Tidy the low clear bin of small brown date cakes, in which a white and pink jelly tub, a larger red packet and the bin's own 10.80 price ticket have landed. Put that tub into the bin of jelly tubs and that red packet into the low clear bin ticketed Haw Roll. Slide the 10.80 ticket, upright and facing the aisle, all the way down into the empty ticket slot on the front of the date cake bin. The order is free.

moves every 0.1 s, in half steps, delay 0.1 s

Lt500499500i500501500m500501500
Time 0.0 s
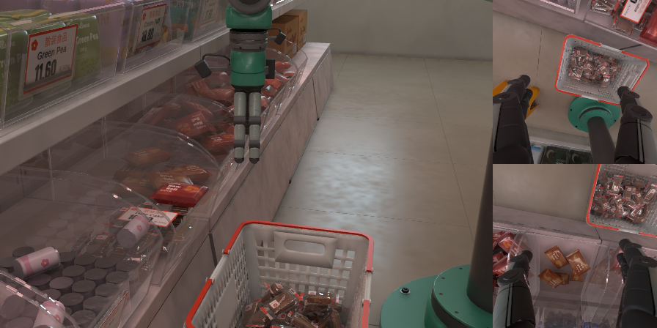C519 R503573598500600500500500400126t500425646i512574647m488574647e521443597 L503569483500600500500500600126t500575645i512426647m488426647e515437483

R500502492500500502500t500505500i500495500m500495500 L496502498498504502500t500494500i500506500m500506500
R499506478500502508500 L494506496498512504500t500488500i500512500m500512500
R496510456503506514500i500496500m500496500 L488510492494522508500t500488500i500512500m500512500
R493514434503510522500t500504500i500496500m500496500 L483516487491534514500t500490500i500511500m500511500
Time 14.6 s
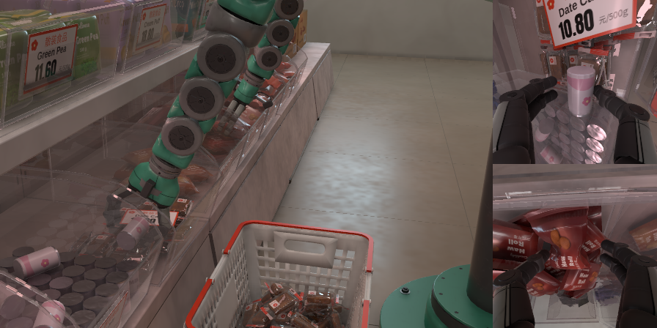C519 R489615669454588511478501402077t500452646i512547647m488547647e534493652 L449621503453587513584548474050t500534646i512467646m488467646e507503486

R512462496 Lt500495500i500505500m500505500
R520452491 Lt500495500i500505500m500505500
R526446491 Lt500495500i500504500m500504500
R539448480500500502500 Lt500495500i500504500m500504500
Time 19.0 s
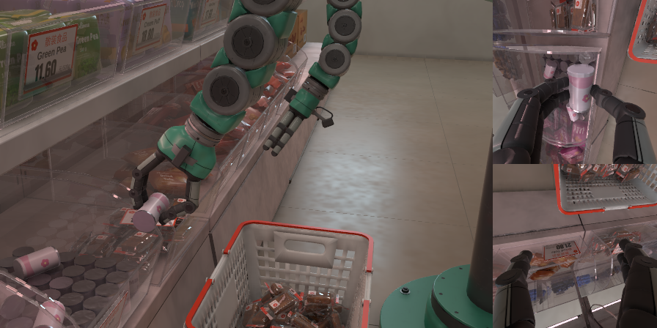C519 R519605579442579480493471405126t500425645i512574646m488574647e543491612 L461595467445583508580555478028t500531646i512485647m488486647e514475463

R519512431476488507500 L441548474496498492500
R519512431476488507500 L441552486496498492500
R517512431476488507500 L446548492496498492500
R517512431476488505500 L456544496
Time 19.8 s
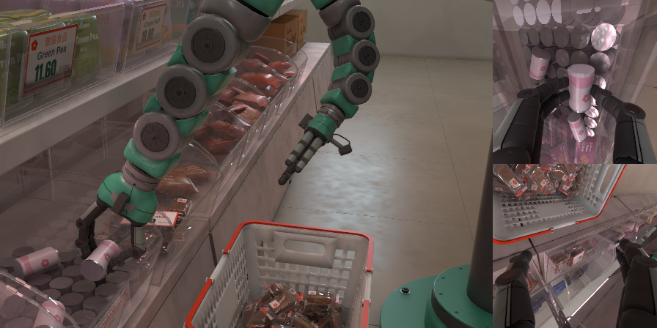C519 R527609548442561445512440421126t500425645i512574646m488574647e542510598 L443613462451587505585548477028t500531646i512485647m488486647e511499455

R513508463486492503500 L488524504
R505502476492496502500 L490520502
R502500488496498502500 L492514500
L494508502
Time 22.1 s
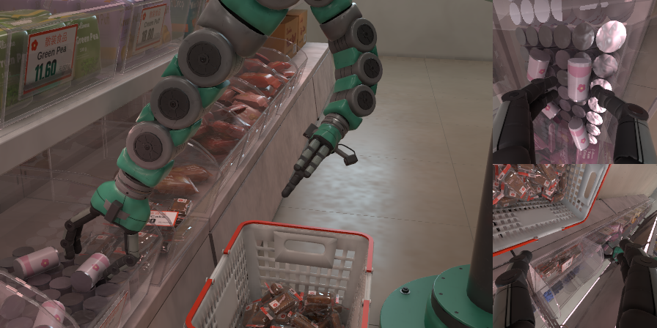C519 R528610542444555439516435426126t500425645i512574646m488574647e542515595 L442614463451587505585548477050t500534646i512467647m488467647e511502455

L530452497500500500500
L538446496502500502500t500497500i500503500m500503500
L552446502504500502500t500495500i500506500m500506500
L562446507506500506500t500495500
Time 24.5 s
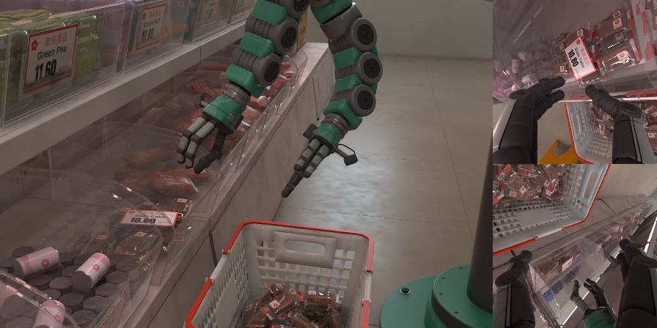C519 R528610542444555439516435426126t500425645i512574646m488574647e542514595 L476599537450579464539557572031t500525645i512477646m488477646e527483557

L499506520
L500502508500498500500
hold
hold
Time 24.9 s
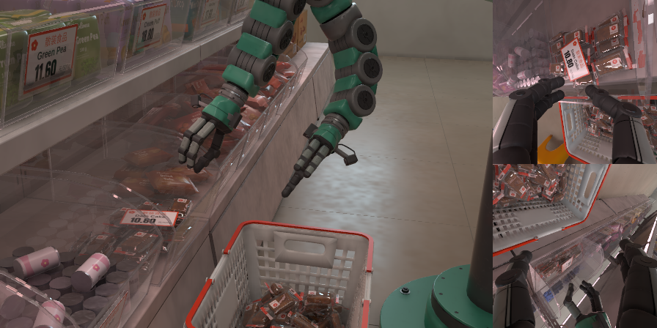C519 R528610542444555439516435426126t500425645i512574646m488574647e542514595 L476600539451579463536557574031t500525645i512477646m488477646e528484560

hold
hold
hold
L498500498
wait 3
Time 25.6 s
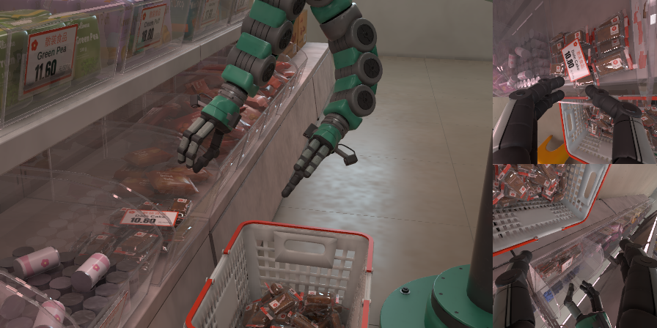C519 R528610542444555439516435426126t500425645i512574646m488574647e542514595 L475600539451579463536557574031t500525645i512477646m488477646e528484560

L494508496500502498500t500506500i500494500m500494500
L488518490502508494500t500509500i500491500m500491500
L479532483504516488500
L473544477505520482500
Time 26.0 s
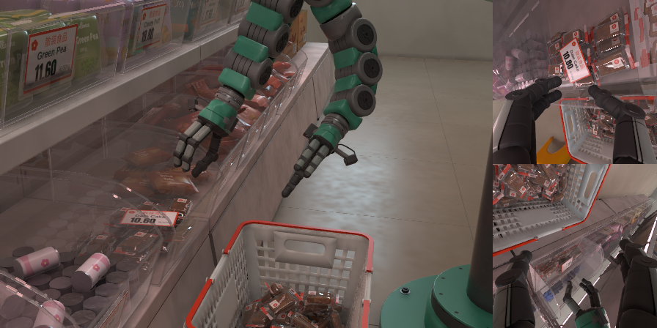C519 R528610542444555439516435426126t500425645i512574646m488574647e542514595 L473604537453581466543555572045t500532645i512470647m488469647e525487555

L469552475507524478500
L471554471507524480500
L475552477505520484500
L481544485504514490500
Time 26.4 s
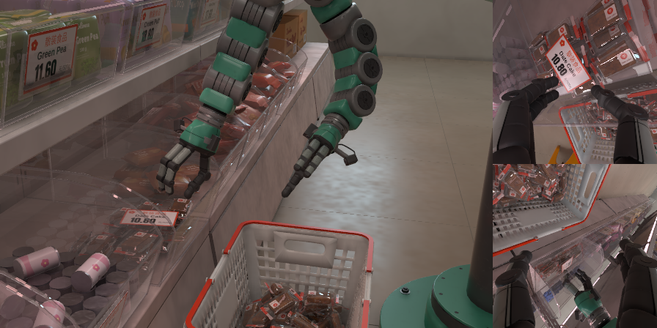C519 R528610542444555439516435426126t500425645i512574646m488574647e542514595 L467615532461589476561545566048t500533645i512468647m488468647e517494543

L492538494
L498536498502504500500
L498532500500502502500
L498526500498500504500t500498500i500503500m500503500
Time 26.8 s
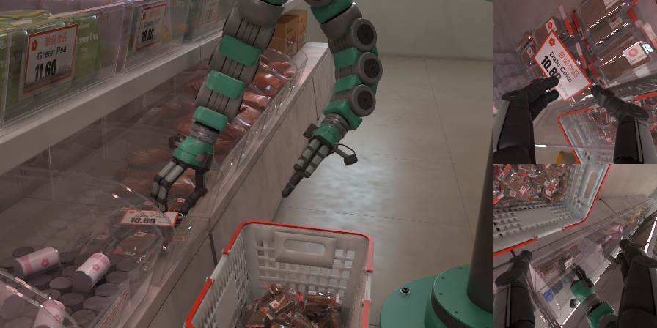C519 R528610542444555439516435426126t500425645i512574646m488574647e542514595 L466623531461590478564543564049t500533645i512468647m488468647e517502540

L494520500496500510500t500495500i500505500m500505500
L492514498493502514500
L488510498489500518500t500495500i500505500m500505500
L486506499489500520500t500495500i500505500m500505500
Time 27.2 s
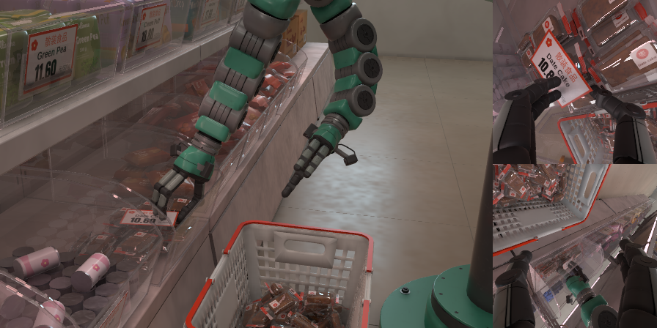C519 R528610542444555439516435426126t500425645i512574646m488574647e542514595 L464626530454584473560552561039t500529645i512473647m488472647e521509544

L486502501491500518500t500499500i500501500m500501500
L490498500492500512500t500497499i500503499m500503499
L498498502496500506500t500496500i500504500m500504500
L502500502t500498500i500502500m500502500
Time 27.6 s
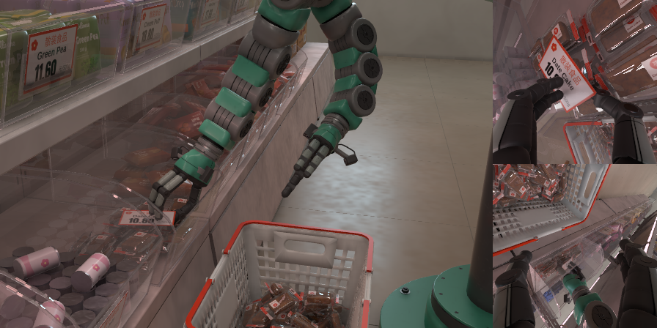C519 R528610542444555439516435426126t500425645i512574646m488574647e542514595 L461626530446578470555560558031t500525645i512476646m488476646e525513548

L504498502498500502500
L504498504t500496500i500504500m500504500
L504498504
L502496502500500502500i500504500m500504500
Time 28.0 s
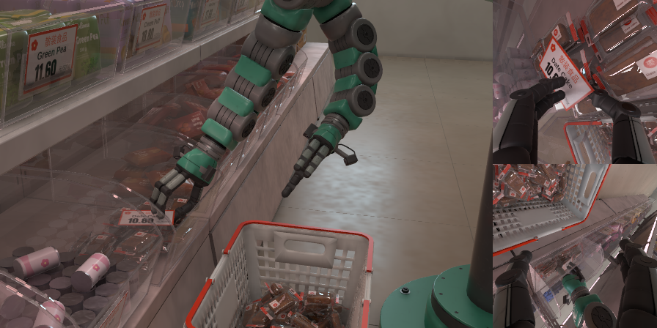C519 R528610542444555439516435426126t500425645i512574646m488574647e542514595 L462625531445578469554561558024t500521645i512480646m488480646e526513550

L502494502t500496500i500504500m500504500
L502492502498500502500t500496500i500504500m500504500
L500488504498500502500i500504500m500504500
L500484502498500504500t500496500i500504500m500504500
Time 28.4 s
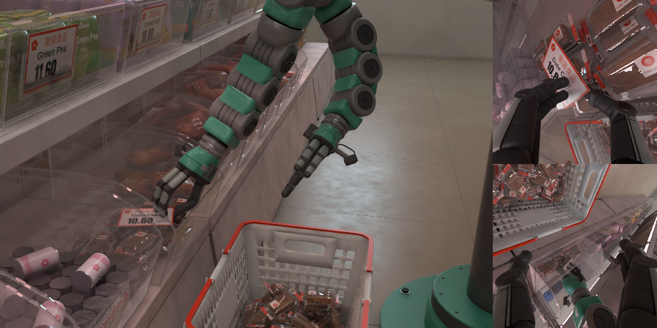C519 R528610542444555439516435426126t500425645i512574646m488574647e542515595 L463623531444577469553562557016t500517645i512484646m488484646e527512551

L498480498498500504500t500496500i500504500m500504500
L496476498498500504500i500504500m500504500e494480500
L494474494496500504500t500496500i500504500m500505500e492480498
L494476490496500504500t500496500i500504500m500505500
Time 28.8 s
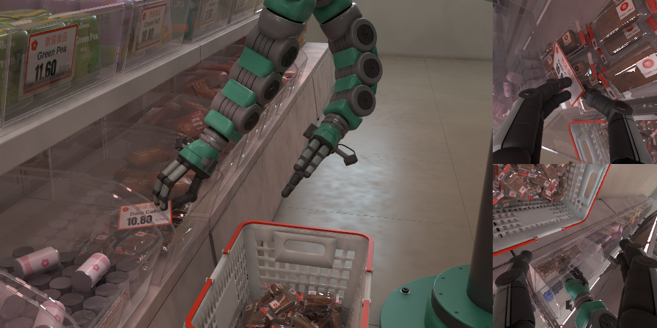C519 R528610542444555439516435426126t500425645i512574646m488574647e542514595 L462618531441574468551565556007t500513645i512489646m488489646e527508551

L494480488496498504500i500504500m500505500
L494480488498498504500t500496500i500505500m500505500
L498480494498500504500t500496500i500505500m500504500
L508478498t500501500i500501500m500501500
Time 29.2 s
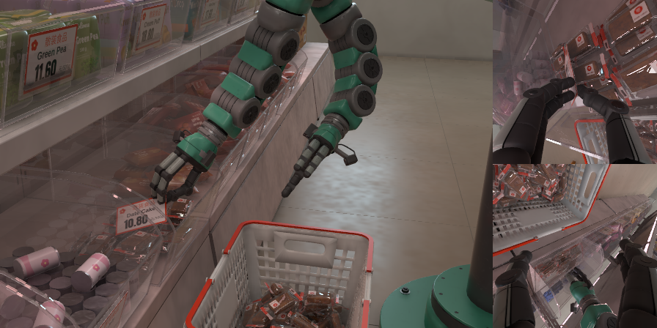C519 R528610542444555439516435426126t500425645i512574646m488574647e542515595 L461614529439572466549568555000t500509645i512493647m488493647e526505551

L516472499t500498499i500502499m500502499
L522466499t500497498
L518468501t500495499i500503499m500503499
L512476500t500496499
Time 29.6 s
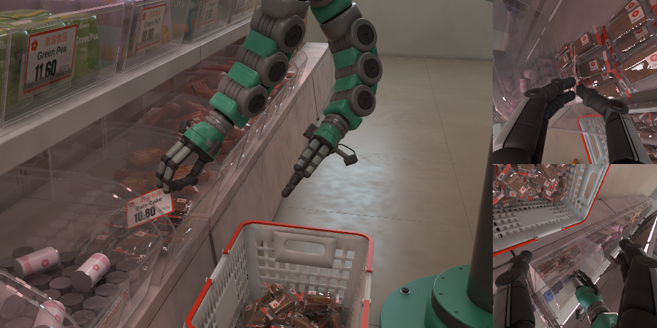C519 R528610542444555439516435426126t500425645i512574646m488574647e542515595 L464608529439572466549568555000t500509645i512493647m488494647e527499552

L508488498
hold
hold
L504492500504494504500t500496498i500504498m500504498
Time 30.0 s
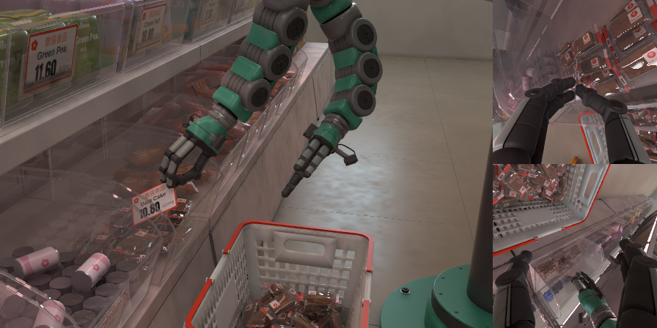C519 R528610542444555439516435426126t500425645i512574646m488574647e542515595 L465606529439572466549568555000t500508645i512493647m488494647e527495552

L512482498508488508500t500493496i500506497m500507497
L520470495515478513500t500491496i500507497
L528462493519468519500m500507497
L538456490525460525500m500507497
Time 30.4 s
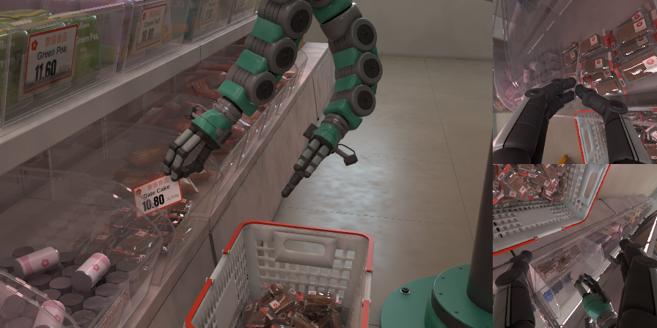C519 R528610542444555439516435426126t500425645i512574646m488574647e542515595 L469600528438569464533565568000t500507645i512494646m488495646e528490554

L540450488529454529500
L541456486529450531500i500507497
L545472482529450531500
L543488478529450533500
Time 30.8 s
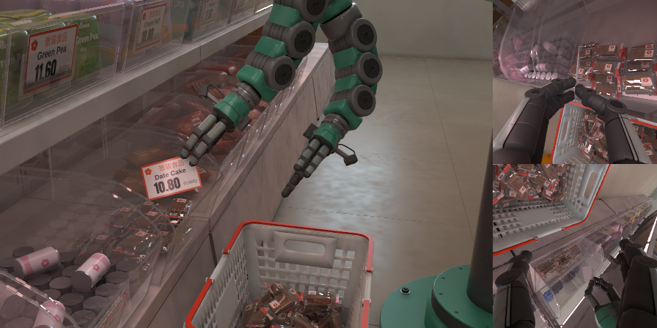C519 R528610542444555439516435426126t500425645i512574646m488574647e542515595 L478591525436564457492550586000t500507645i512494646m488495646e533483557

L543502476529450531500
L543512474529452531500
L543516472529452531500
L543516472531452531500
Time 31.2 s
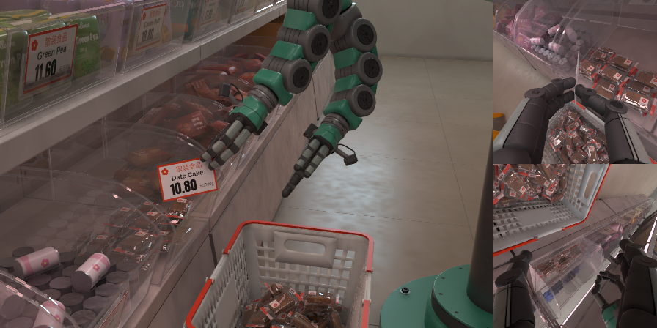C519 R528610542444555439516435426126t500425645i512574646m488574647e542515595 L488592519439560449452523585000t500507645i512494646m488495646e538487560

L539518474531452531500
L527522481531452531500
L514524487529452531500
L498526496529452531500e501530516
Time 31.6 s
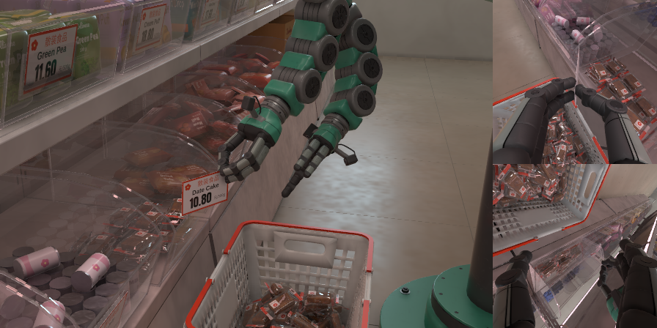C519 R528610542444555439516435426126t500425645i512574646m488574647e542514595 L494597514445560442423491563000t500507645i512494646m488495646e542493562

L488532500531452531500e484530511
L486534503529458527500e484530505
L482528507525464523500e490526504
L486520505517474517500e496518502
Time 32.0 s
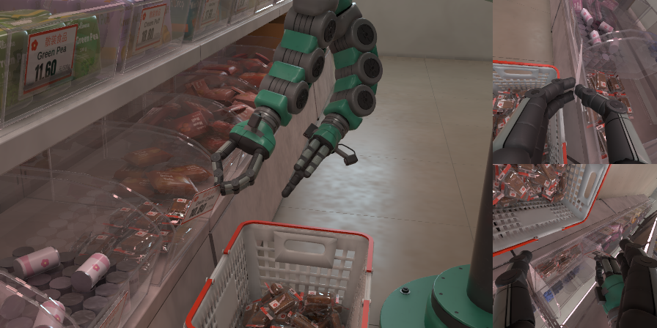C519 R529610542444555439516435426126t500425645i512574646m488574647e542514595 L491603515452561437412464531000t500507645i512494646m488494647e540499564

L492514502510484512500
hold
L500502500502500500500
hold
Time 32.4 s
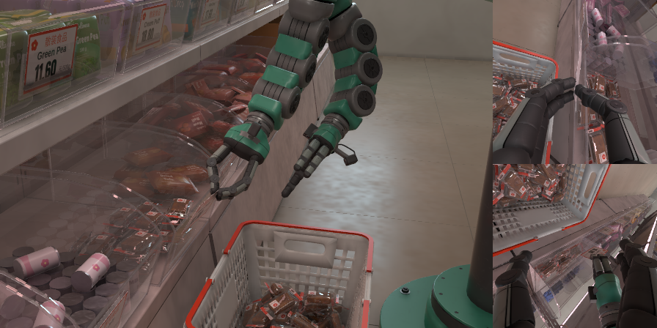C519 R528610542444555439516435426126t500425645i512574646m488574647e542514595 L490605515454562437412458523000t500507645i512494646m488494647e539501564

hold
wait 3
L502500498
hold
L500500500
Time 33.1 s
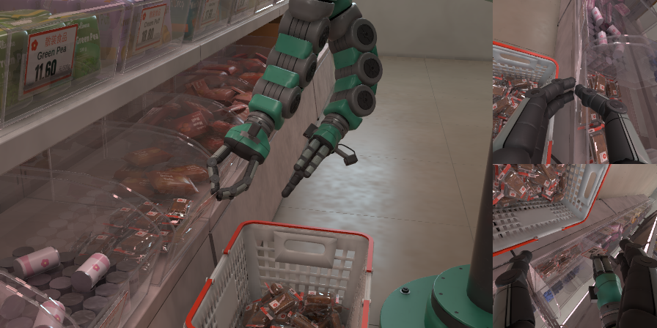C519 R528610542444555439516435426126t500425645i512574646m488574647e542514595 L490605515454562437412458523000t500507645i512494646m488494647e540501564

hold
hold
L494502502504498496500
L488504504508498490500
L482506507510498488500
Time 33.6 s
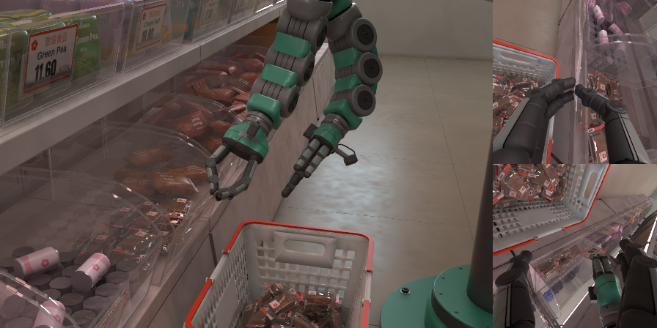C519 R528610542444555439516435426126t500425645i512574646m488574647e542514595 L489606516456565438411461521000t500507645i512494646m488494647e537499563

L480506507510498488500
L482504507
L484500505
L488500504502502500500
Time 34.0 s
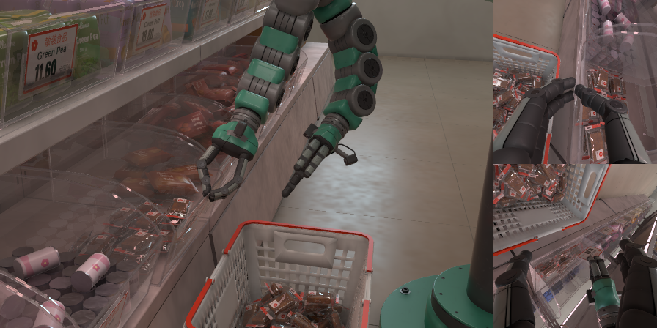C519 R528610542444555439516435426126t500425645i512574646m488574647e542514595 L485607517461570440408465519000t500507645i512494646m488494647e533497560

L490500502
hold
hold
Lm500508496
hold
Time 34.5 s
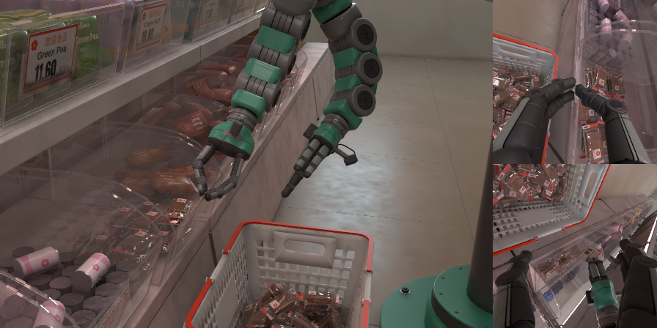C519 R528610542444555439516435426126t500425645i512574646m488574647e542514595 L484607517460571441408465519000t500507645i512494646m488494647e532497560

hold
L500502502
L498504502
L498506502
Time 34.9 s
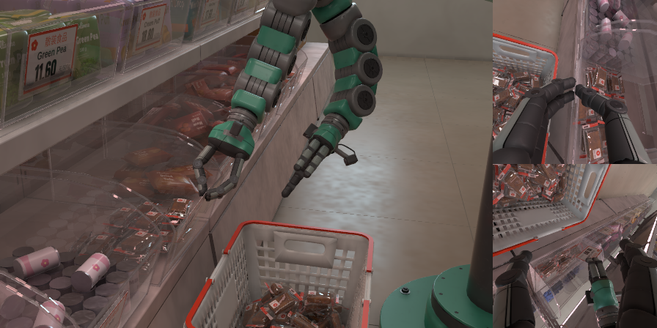C519 R528610542444555439516435426126t500425645i512574646m488574647e542514595 L484607518460571441408465519000t500507645i512494646m488495646e532497560

L498508504500500502500
L498510504500500504500
L498510502500500504500
L500510502498498504500
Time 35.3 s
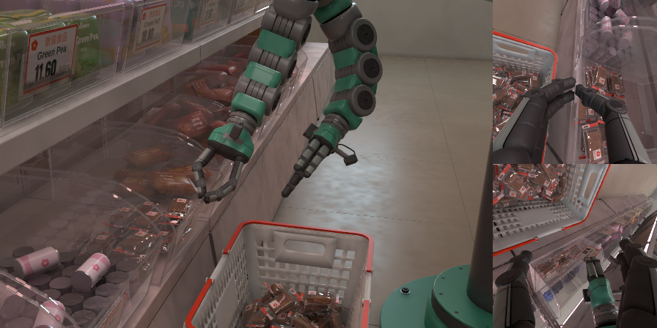C519 R528610542444555439516435426126t500425645i512574646m488574647e542514595 L483609518459570441409463519000t500507645i512494646m488494646e533500561

L500510504498498504500
L498510504498498504500
L498510504498496504500
L500508502
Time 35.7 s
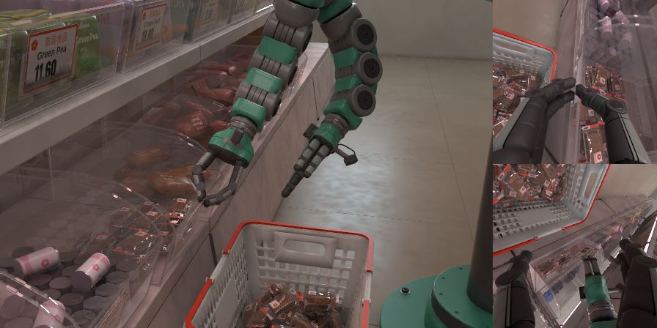C519 R528610542444555439516435426126t500425645i512574646m488574647e542514595 L483611519459568439410461518000t500507645i512494646m488494646e534504562

L500506502498498502500
hold
L500506500
hold
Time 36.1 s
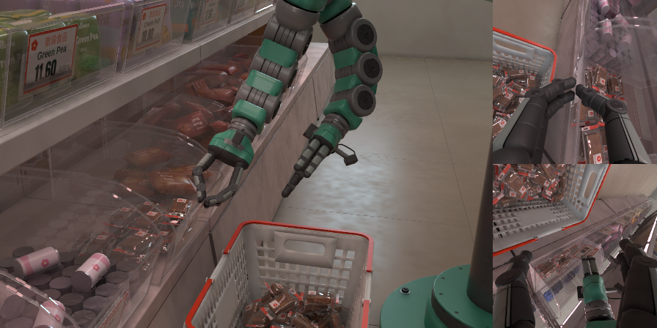C519 R528610542444555439516435426126t500425645i512574646m488574647e542514595 L483611519458566438410460517000t500508645i512495646m488494646e535505563

hold
L498504500t500496498i500503499m500504498
L496502500t500499500i500500501m500500501
L494500500t500501500i500499500m500499500
L492500500
Lt500501500i500499499m500500499
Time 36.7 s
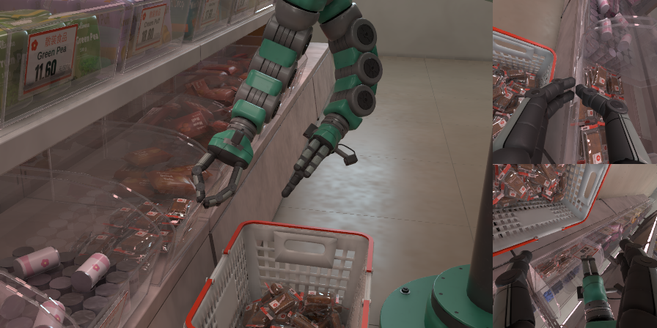C519 R528610542444555439516435426126t500425645i512574646m488574647e542514595 L483611519458567438410460517000t500509645i512493647m488493647e534505563

L498498500t500499500i500500499m500501500
Lt500505500i500494500m500495500
L500498500t500508500i500492501m500491500
Lt500508500i500493501
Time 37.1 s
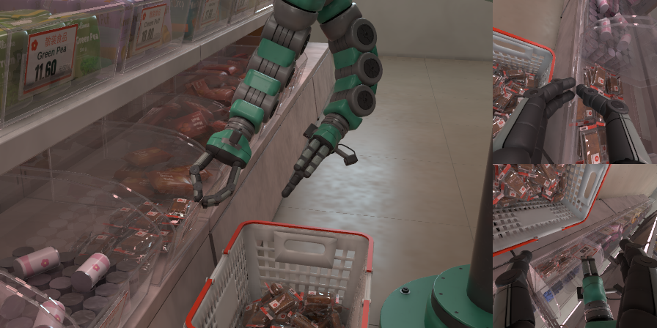C519 R528610542444555439516435426126t500425645i512574646m488574647e542514595 L482611519459567438410460517001t500510645i512492646m488492647e534505563

Lt500503500m500496500e490496494
Le484494491
hold
L498500500e488496488
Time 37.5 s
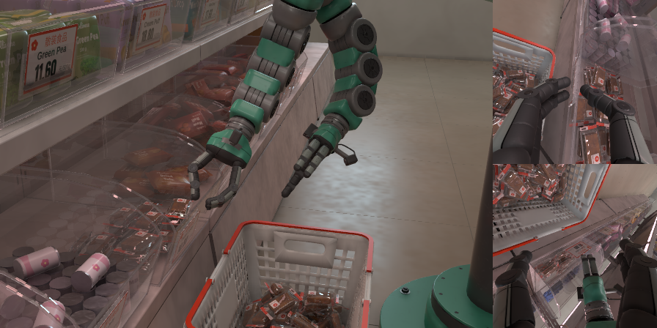C519 R528610542444555439516435426126t500425645i512574646m488574647e542514595 L482611519458567438410460517014t500516645i512486647m488484647e532505562

Le485496487
L500500498500500500500e487496485
L500500500e491498486
Le491498486
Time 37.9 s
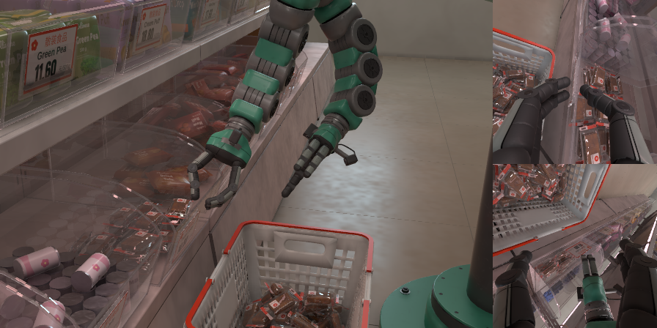C519 R528610542444555439516435426126t500425645i512574646m488574647e542514595 L482611519458567438410460518014t500516645i512486647m488485647e530504559

hold
Le493498484
hold
Le495500480
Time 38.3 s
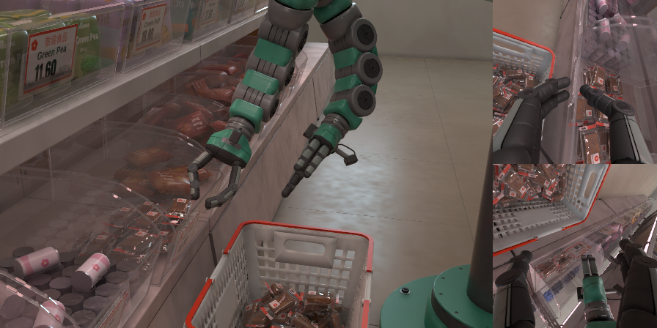C519 R528610542444555439516435426126t500425645i512574646m488574647e542514595 L482611519458566438410460517014t500516645i512486647m488485647e528504556

L500500500e495502478
Le497502478
Le497504480
Le499504478
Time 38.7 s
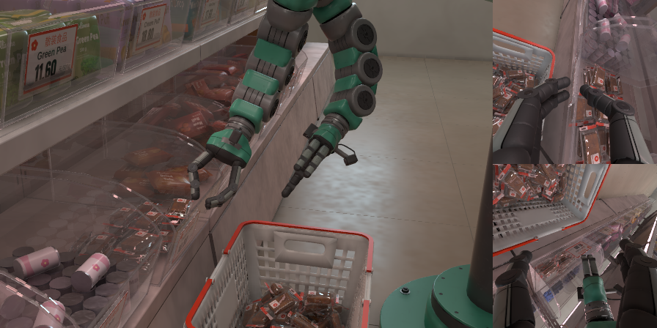C519 R528610542444555439516435426126t500425645i512574646m488574647e542514595 L482611519458566438410460518014t500516645i512486647m488485647e528504551

Le499506478
L502500498t500503500i500496500m500497500
L502494498t500509500i500491500m500492500
L504486504t500514500i500486500m500486500
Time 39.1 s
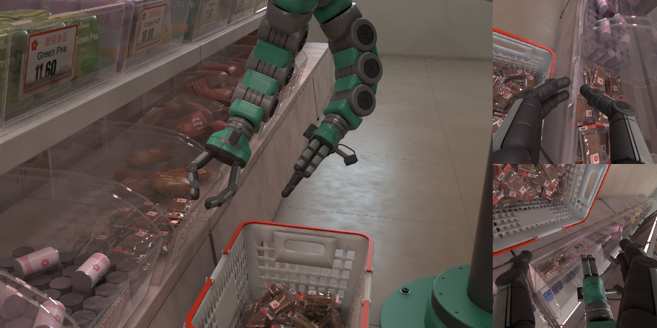C519 R528610542444555439516435426126t500425645i512574646m488574647e542514595 L482611519458567438410460517015t500517645i512485647m488484647e528505549

L508476508t500515500i500485500m500485500e505472522
L512466510
L517454513
L527446513
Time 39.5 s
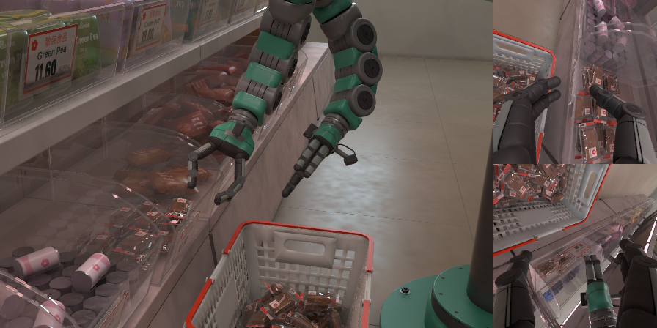C519 R528610542444555439516435426126t500425645i512574646m488574647e542515595 L484604521458567438410460518047t500533645i512469647m488468647e529496553

L541444514
L543442516
L546448510
L530466507
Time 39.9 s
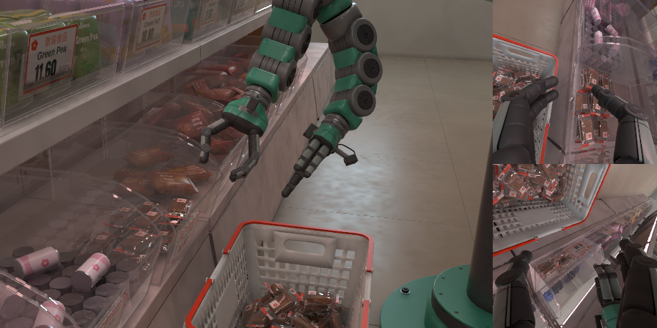C519 R528610542444555439516435426126t500425645i512574646m488574647e542515595 L493592524458567439410460518050t500534645i512467647m488467647e537483561

L514488503
hold
hold
hold
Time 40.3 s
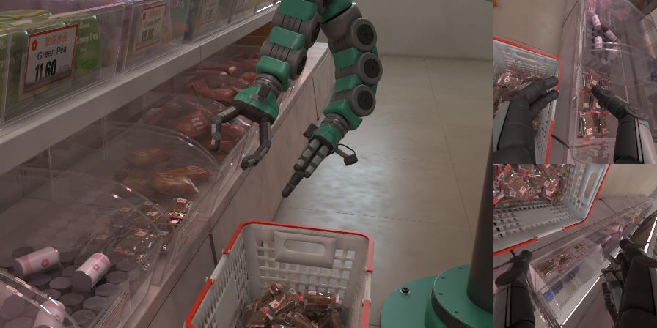C519 R528610542444555439516435426126t500425645i512574646m488574647e542514595 L496589524458567438410460518050t500534645i512467647m488467647e538481563

hold
hold
hold
hold
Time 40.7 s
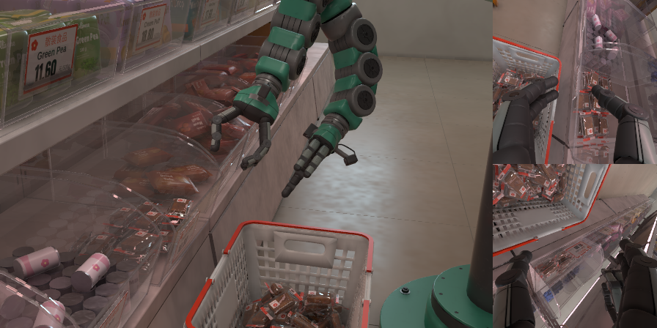C519 R528610542444555439516435426126t500425645i512574646m488574647e542514595 L496589524458567438410460517050t500534645i512467647m488467647e538481563

hold
hold
hold
hold
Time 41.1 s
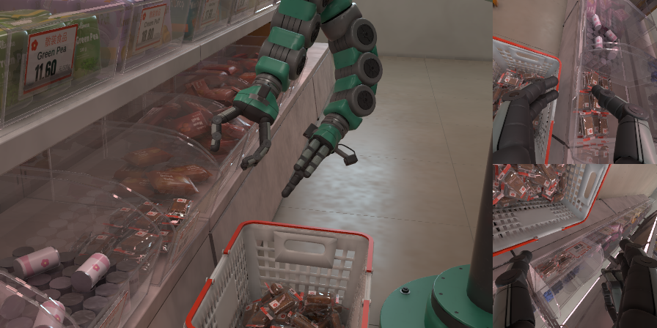C519 R528610542444555439516435426126t500425645i512574646m488574647e542514595 L496589524458567438410460517050t500534645i512467647m488467647e538481563

done
